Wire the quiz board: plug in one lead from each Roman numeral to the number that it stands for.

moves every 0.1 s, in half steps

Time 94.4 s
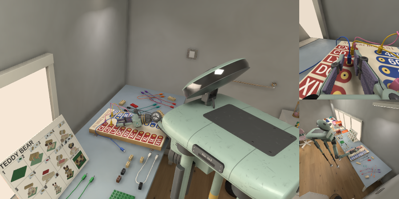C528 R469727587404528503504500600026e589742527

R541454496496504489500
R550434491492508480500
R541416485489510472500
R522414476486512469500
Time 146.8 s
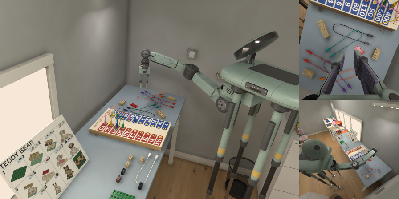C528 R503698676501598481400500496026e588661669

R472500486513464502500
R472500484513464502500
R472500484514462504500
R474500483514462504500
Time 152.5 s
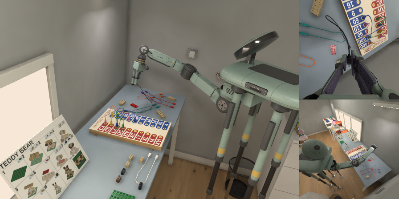C528 R488684664480593470435465433011e583659663

R520424504471526494500
R521426502471526494500
R522426504473526494500
R520430504473524494500
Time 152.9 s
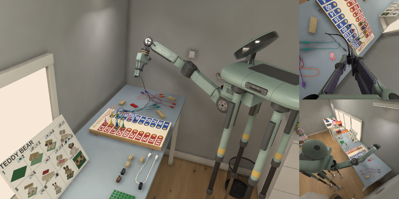C528 R492668665476586456422456456011e583654661

R518436503471524494500
R517444501471526494500
R515450502471526494500
R515452502471526494500
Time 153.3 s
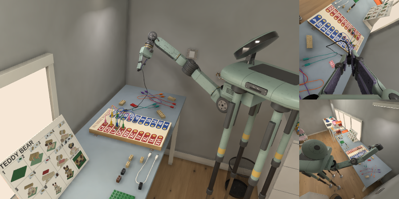C528 R496656665470577443414452481011e584650660

R513458502470526492500
R513460502470526492500
R513462502471524494500
R513462502472526496500
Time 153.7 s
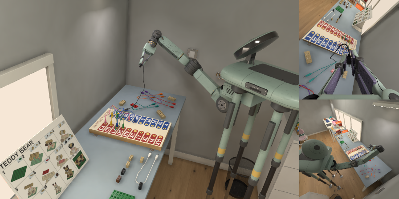C528 R498649666463567436411455504011e590651666

R513464502469526495500
R513466500469526495500
R511466501471526494500
R513466500471526494500
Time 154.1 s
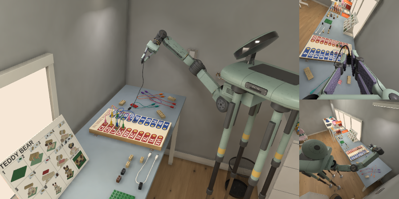C528 R501640666451553431413463533011e600655674

R513464500471524494500
R513464500471526494500
R513464500471526494500
R515462500469526495500
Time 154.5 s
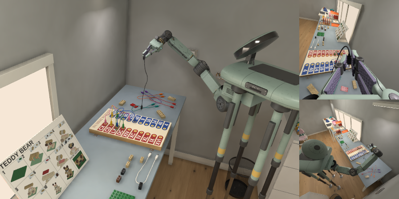C528 R504633666440541431421477556011e610658680

R515460500471526494500
R516454499471526494500
R518442498472524496500e547486510
R520432498474522496500
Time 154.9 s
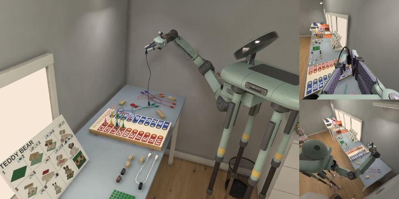C528 R507622666429529436432493573011e620658684

R520430498480518496500
R518434498489512497500
R515450500
R510464499
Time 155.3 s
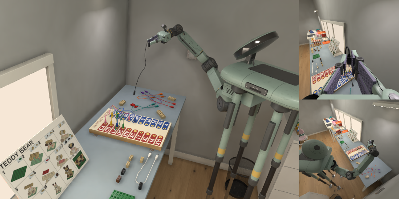C528 R511610665425526440438500578011e624651682

R504480499
R500492500499500503500
R501498502
hold
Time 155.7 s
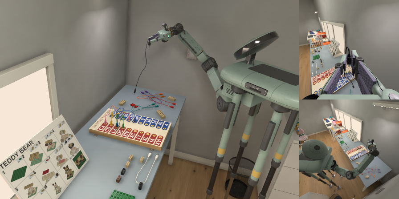C528 R511608665424525440438500578011e624650682

hold
hold
hold
hold
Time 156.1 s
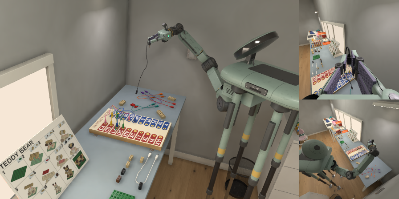C528 R511608665424525440438500578011e624650682

hold
hold
hold
hold
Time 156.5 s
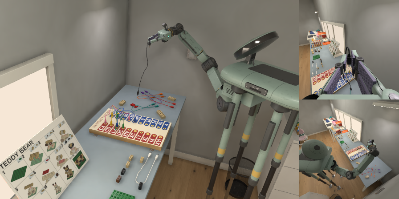C528 R511608665424525440438500578011e624650682

hold
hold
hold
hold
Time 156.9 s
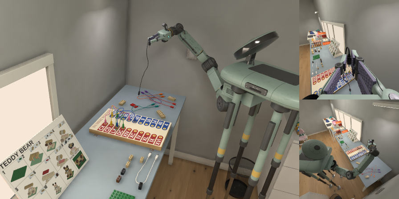C528 R511608665424525440438500578011e624650682

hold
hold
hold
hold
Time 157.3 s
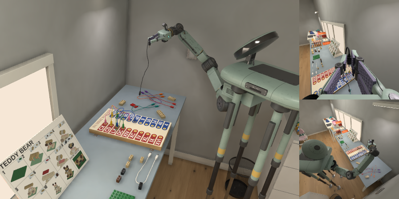C528 R511608665424525440438500578011e624650682

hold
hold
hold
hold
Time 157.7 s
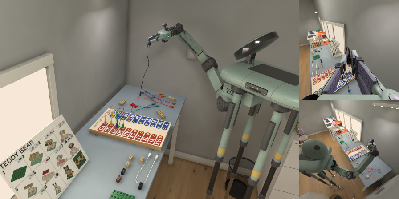C528 R511608665424525440438500578011e624650682

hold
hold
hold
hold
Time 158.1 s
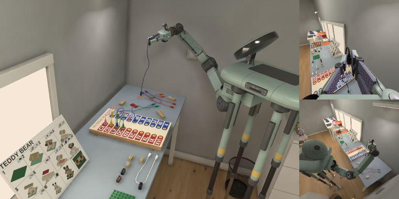C528 R511608665424525440438500578011e624650682

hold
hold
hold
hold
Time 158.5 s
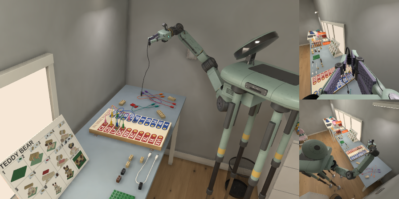C528 R511608665424525440438500578011e624650682

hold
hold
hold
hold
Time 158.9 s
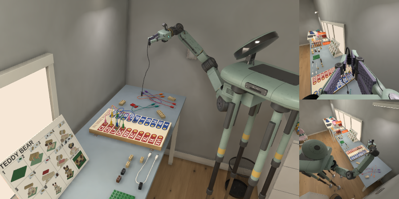C528 R511608665424525440438500578011e624650682

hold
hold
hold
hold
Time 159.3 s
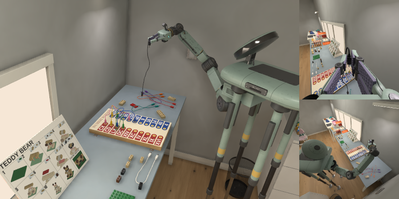C528 R511608665424525440438500578011e624650682

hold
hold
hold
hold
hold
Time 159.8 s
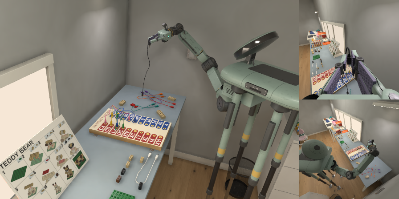C528 R511608665424525440438500578011e624650682

R511504503
R526512504
R549520508500498500500
R566530509500496500500
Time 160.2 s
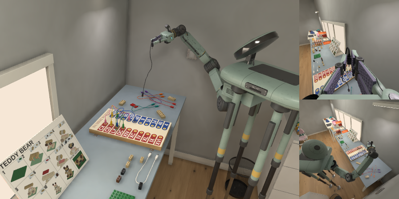C528 R519611666425525439437499578011e629653684

R584540514499490498500
R597546516499484498500
R605552520501478497500
R602558518502474499500
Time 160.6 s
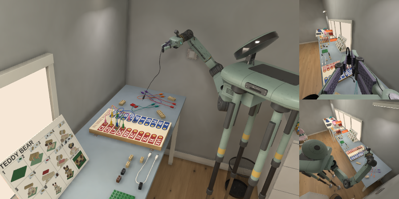C528 R539621670432526432429500571011e643664689

R595568516502472499500e537560511
R584580516499472498500e532564509
R560592511499474498500e523566507
R536604501499478498500
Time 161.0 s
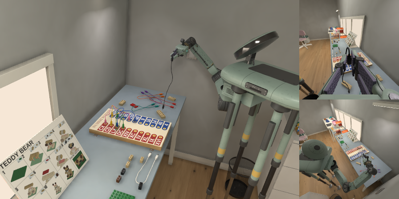C528 R554638672445525420418500557011e651678691

R510608478501480497500
R490602455502480499500
R478588429502480499500
R473576414500482500500
